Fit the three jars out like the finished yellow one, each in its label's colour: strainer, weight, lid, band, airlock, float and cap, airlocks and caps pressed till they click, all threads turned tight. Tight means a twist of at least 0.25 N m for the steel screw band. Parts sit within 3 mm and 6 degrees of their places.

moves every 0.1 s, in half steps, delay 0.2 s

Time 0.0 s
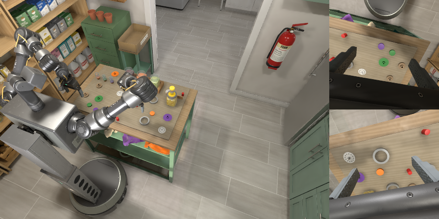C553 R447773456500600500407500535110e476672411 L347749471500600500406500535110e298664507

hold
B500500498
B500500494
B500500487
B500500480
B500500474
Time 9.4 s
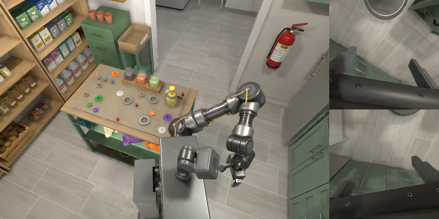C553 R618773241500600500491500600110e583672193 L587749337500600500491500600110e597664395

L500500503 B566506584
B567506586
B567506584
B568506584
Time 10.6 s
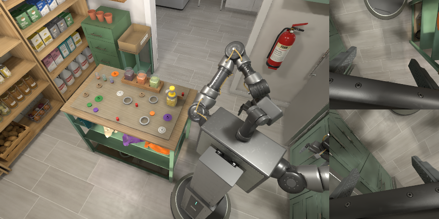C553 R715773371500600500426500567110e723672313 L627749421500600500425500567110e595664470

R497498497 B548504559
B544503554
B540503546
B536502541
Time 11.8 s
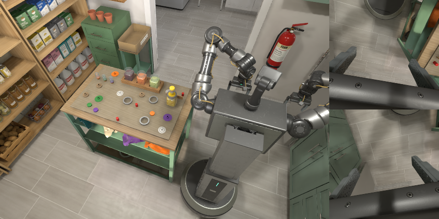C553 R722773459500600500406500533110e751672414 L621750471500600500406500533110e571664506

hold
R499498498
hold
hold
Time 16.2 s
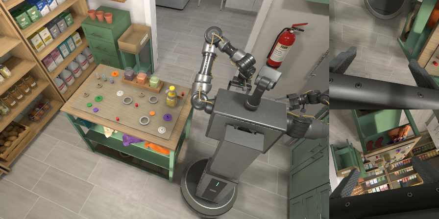C553 R691768461420558515473487405110e768734390 L621749471500600500406500533110e571664505

hold
hold
hold
R498500501500498500500
R495500504503496500500
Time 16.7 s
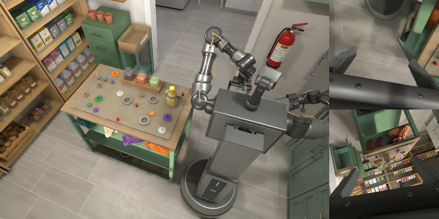C553 R691768461420558515473488404110e768735390 L621749471500600500406500533110e571664506

R489498509506492500500e499500517
R482496516510488499500e499496530
R474494522514482498500e498494547
R468492528517476496500e494494561
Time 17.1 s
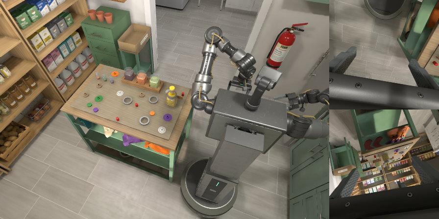C553 R690767462419557513477490403110e767735392 L621749471500600500406500533110e571664506

R461488531520472496500e492490573
R456488535523468493500e488482584
R452486536526462491500e482468589
R451486538528458486500e476456600
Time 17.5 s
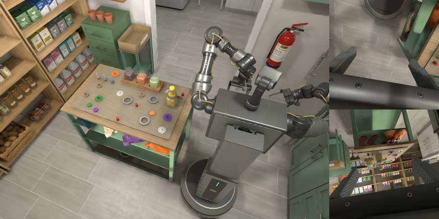C553 R682765469419558506497505400110e766733408 L621749471500600500406500533110e571664506

R452486536528456484500e470440600
R455486537530454479500e463428601
R461484537532452475500e456412596
R468484536532452472500e444398588
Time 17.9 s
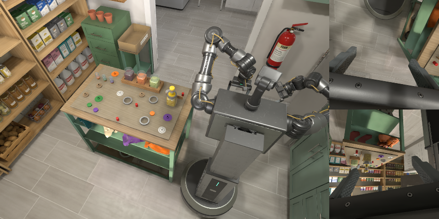C553 R674763475424565495524521405110e762725423 L621749471500600500406500533110e571665505

R478486535531454468500e441392575
R489484536528456465500e430382566
R502482536525458462500e424378553
R513478536524460461500e421380540
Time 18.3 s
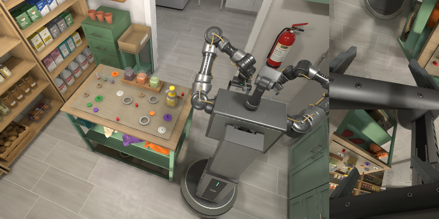C553 R668760483442581488558531425110e752706440 L621749471500600500406500533110e571664505

R520474535523464459500e419386525
R526470533521468460500e421392513
R532466531518474463500e425404502
R534464526515478466500e431416497
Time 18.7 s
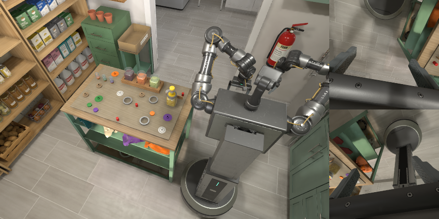C553 R672755491473596491585520451110e732677450 L620749471500600500406500533110e571664506

R532466525512482471500e438430493
R528468520510486475500e447442491
R524474516507490481500e460460490
R516482510504494486500e472474492
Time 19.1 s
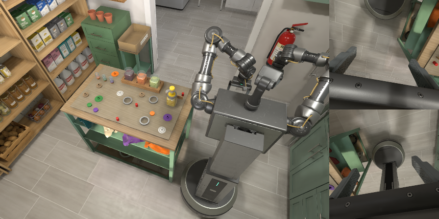C553 R677749495492600497593507463110e722665449 L621749471500600500406500533110e571664506

R510490505502498493500e486486496
hold
R500500500
hold
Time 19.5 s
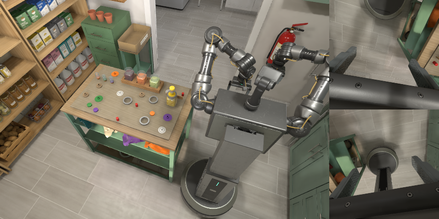C553 R680745497500600500594500467110e716659447 L620749471500600500406500533110e571664505

hold
hold
B504500500
B510500499
B519500498
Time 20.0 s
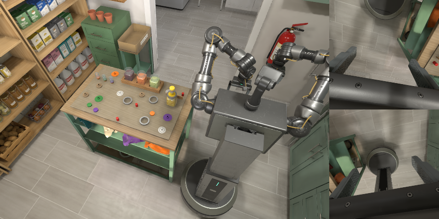C553 R680745497500600500594500467110e716659447 L621749471500600500406500533110e571664506

B527500497
B534500497
B541500496
B548500495
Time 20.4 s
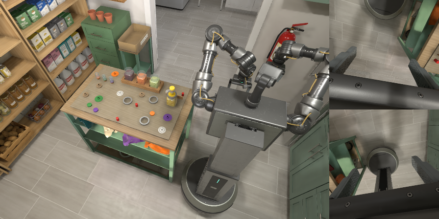C553 R682745503500600500594500467110e719659454 L623749477500600500406500533110e573664512

B554499495
B558499496
B563500498
B566500499
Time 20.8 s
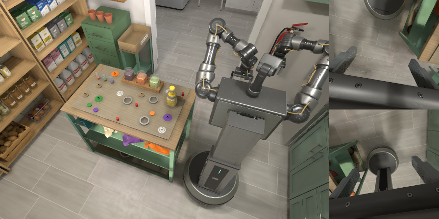C553 R690745521500600500594500466110e726659472 L630749496500600500406500534110e581664531

B569500496
B572499495
B572499496
B572500497
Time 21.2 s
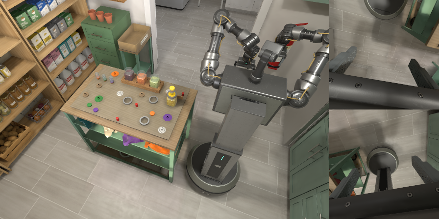C553 R701745548500600500594500465110e736659497 L641749522500600500406500535110e592664558

B570500498
B568500497
B564500496
B562500496
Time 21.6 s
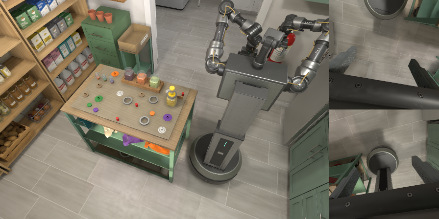C553 R715746579500600500593500464110e750659531 L654749555500600500407500536110e607664594

B556500496
B552500497
B545500497
B538500498
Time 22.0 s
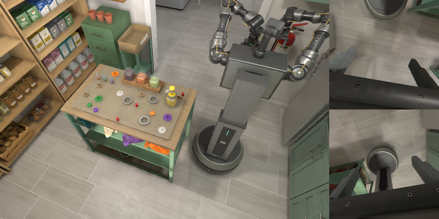C553 R724746600500600500593500463110e757659548 L663750576500600500407500537110e615664612

B531500498
B523500499
B515500499
B507500500
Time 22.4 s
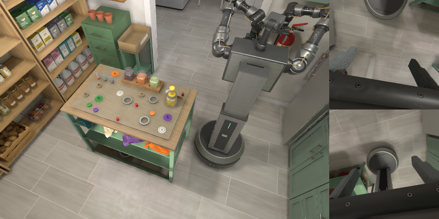C553 R731746615500600499593500462110e764659563 L670750592500600500407500537110e622664628

B503500503
B504500509
B509500516
B514500522
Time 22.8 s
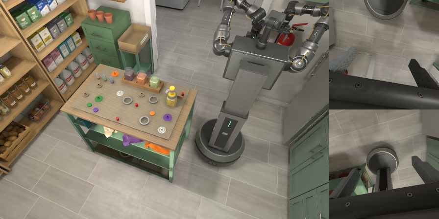C553 R733746619500600500593500462110e766659567 L672749595500600500407500538110e624664632

B518500527
B522500533
R498500501 L498500501 B526501540
R497498500 B530501546
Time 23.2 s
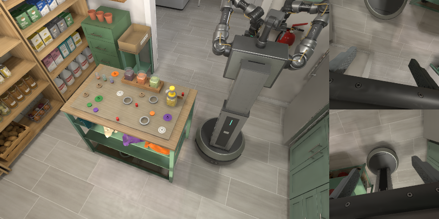C553 R728745628500600500595500468110e765659579 L669749601500600500405500532110e619664635

B533501550
B537502555
R498502504500498500500 B540502561
B543502563
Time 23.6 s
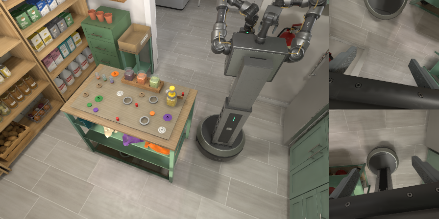C553 R717745648500600500598500480110e760659604 L662749614500600500402500520110e608664641

L497500500 B546503569
B549503574
B551504576
R496500501 B553504579
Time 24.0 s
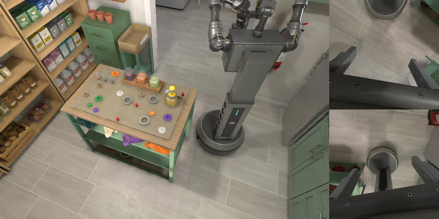C553 R693746679500600500600500503110e741659650 L647749633500600500400500497110e585664649

R513500494 B497500493
L525492473
hold
B502500502
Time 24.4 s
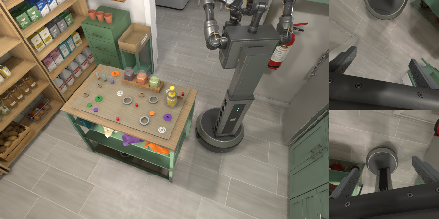C553 R687746685501600499600500507110e740659652 L642750638500600499400500494110e584664649

R493506517
hold
R498502504
hold
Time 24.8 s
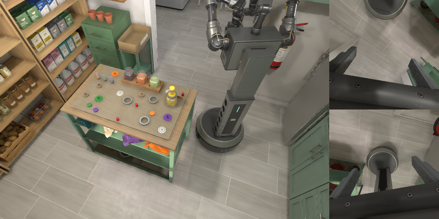C553 R688745684500600500600500507110e740659652 L643750637500600500400500494110e584665650

hold
L503498497
hold
hold
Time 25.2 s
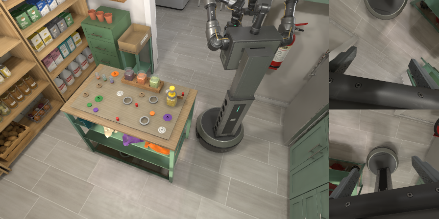C553 R687745685500600500600500507110e740659653 L643749637500600500400500493110e583665650

hold
hold
hold
B499500498
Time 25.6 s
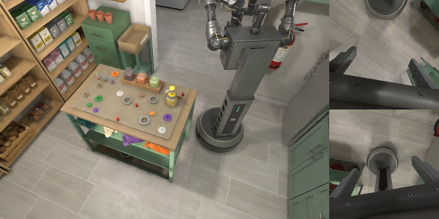C553 R687745685500600500600500507110e740659653 L643750637500600500400500493110e583665650

B492500488
B481500472
R505498493 B471501456
B462502442
R507494486 L507496486 B457503434
